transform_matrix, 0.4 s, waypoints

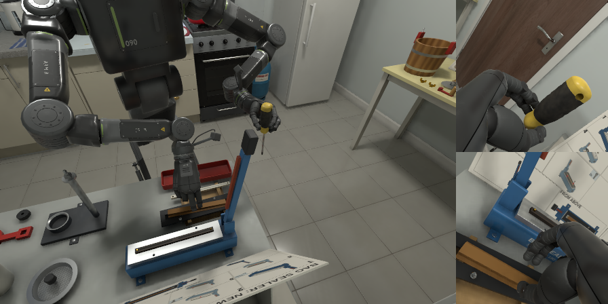R 459 -45 70, 6 -2 -100, 94 -35 6, 29, tips 15 25 125, 24 68 125, 7 70 126, -10 40 59, -22 40 53. L 444 218 237, 81 -55 -20, -56 -83 0, 20, tips 16 -29 124, 24 -63 125, 7 -65 125, -10 -43 56, -22 -42 51. Base. Camera 877 -176 659, -63 38 -68, 52 85 -1
right matrix: 0.349 0.935 0.057 0.459 0.937 -0.348 -0.020 -0.045 0.001 0.060 -0.998 0.070; gripper: 0.029; thumb: 0.015 0.025 0.125; index: 0.024 0.068 0.125; middle: 0.007 0.070 0.126; ring: -0.010 0.040 0.059; little: -0.022 0.040 0.053
left matrix: 0.170 -0.559 0.811 0.444 -0.110 -0.829 -0.548 0.218 0.979 0.004 -0.203 0.237; gripper: 0.020; thumb: 0.016 -0.029 0.124; index: 0.024 -0.063 0.125; middle: 0.007 -0.065 0.125; ring: -0.010 -0.043 0.056; little: -0.022 -0.042 0.051
base: 0.000 0.000 0.000

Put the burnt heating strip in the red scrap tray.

right matrix: 0.349 0.935 0.056 0.459 0.937 -0.348 -0.021 -0.045 0.000 0.059 -0.998 0.108; gripper: 0.030; thumb: 0.015 0.024 0.125; index: 0.024 0.069 0.126; middle: 0.006 0.070 0.126; ring: -0.010 0.040 0.063; little: -0.021 0.039 0.059
left matrix: 0.171 -0.559 0.812 0.444 -0.111 -0.829 -0.548 0.218 0.979 0.004 -0.204 0.237; gripper: 0.006; thumb: 0.018 -0.046 0.119; index: 0.023 -0.056 0.123; middle: 0.006 -0.058 0.123; little: -0.021 -0.042 0.051
